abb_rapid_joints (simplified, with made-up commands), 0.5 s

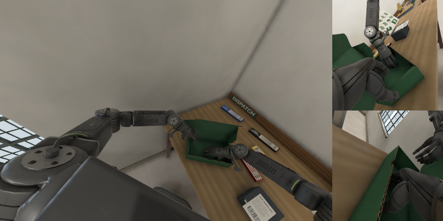R joints 49 40 -91 76 109 -36 -85, 448 -135 15, 10 3 -99, -9 100 2, 49, tips 12 8 104, 18 68 105, 3 70 105, -10 71 102, -23 73 92. L joints 48 35 -78 92 82 -41 -40, 450 25 107, 1 -11 -99, -14 98 -11, 50, tips 13 -8 104, 17 -71 106, 3 -71 105, -10 -71 102, -23 -73 92. Torso joints 864. Base. Head 24 49. Camera 121 31 731, 60 26 -76, 40 -92 0
T_ROB_R: MoveAbsJ [49.1,39.9,-90.6,76.0,108.9,-36.4,-85.4], v10, fine, tool0;
T_ROB_R: g_MoveTo 48.6;
T_ROB_R: Set_thumb [12.4,7.7,103.7];
T_ROB_R: Set_index [18.1,67.7,105.2];
T_ROB_R: Set_middle [3.0,70.2,105.5];
T_ROB_R: Set_ring [-10.4,71.1,102.3];
T_ROB_R: Set_little [-23.4,72.6,91.7];
T_ROB_L: MoveAbsJ [47.7,35.0,-77.9,91.7,82.1,-41.1,-39.9], v10, fine, tool0;
T_ROB_L: g_MoveTo 50.1;
T_ROB_L: Set_thumb [12.8,-8.0,104.3];
T_ROB_L: Set_index [17.1,-70.9,105.7];
T_ROB_L: Set_middle [3.1,-70.7,105.2];
T_ROB_L: Set_ring [-10.3,-70.7,102.0];
T_ROB_L: Set_little [-23.1,-72.9,91.9];
Set_torso [863.8];
Set_base [0.0,0.0,0.0];
Set_head [23.5,49.5];

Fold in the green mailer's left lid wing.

T_ROB_R: MoveAbsJ [49.0,37.2,-89.8,70.6,111.8,-41.5,-86.5], v50, fine, tool0;
T_ROB_R: g_MoveTo 48.2;
T_ROB_R: Set_thumb [13.1,9.6,104.4];
T_ROB_R: Set_index [18.0,69.7,105.5];
T_ROB_R: Set_middle [3.1,69.8,105.0];
T_ROB_R: Set_ring [-10.4,70.9,102.3];
T_ROB_R: Set_little [-23.3,72.7,91.7];
T_ROB_L: MoveAbsJ [43.9,44.8,-74.7,100.2,78.3,-38.3,-16.7], v100, fine, tool0;
T_ROB_L: g_MoveTo 50.4;
T_ROB_L: Set_thumb [12.9,-8.7,104.3];
T_ROB_L: Set_index [17.1,-71.3,105.5];
T_ROB_L: Set_ring [-10.3,-70.9,102.0];
T_ROB_L: Set_little [-23.0,-72.8,91.9];
